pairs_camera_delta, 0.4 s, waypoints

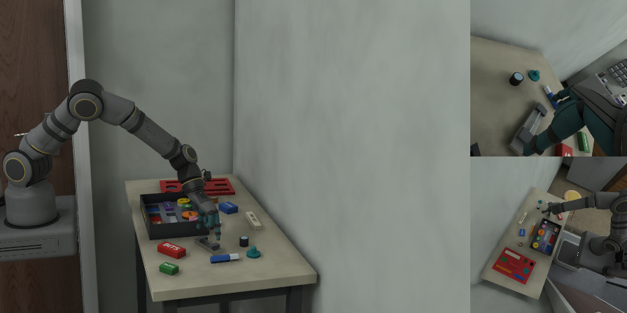R -74 207 1644, -1 96 28, 60 23 -77, 58, tips 13 -8 104, 13 87 104, 5 37 62. Base. Camera 703, 1 -96 -28

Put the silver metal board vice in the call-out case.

position x=+0 y=+24 z=+7 grip=+1 thumb thumb_x=+0 thumb_y=+0 thumb_z=+0 index index_x=+0 index_y=+0 index_z=+0 middle middle_x=+0 middle_y=+0 middle_z=+0
